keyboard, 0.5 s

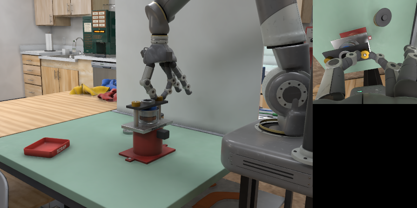R 11 211 1110, 0 100 0, 82 0 57, 20, tips 0 -23 175, 30 112 167, 0 20 177, -30 112 167. Camera 415, 0 22 98, 100 -1 0

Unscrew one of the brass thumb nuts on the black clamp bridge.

> q53 x15 thumb 0 -4 2 index 0 -12 6 middle 0 4 4 ring 0 -12 6
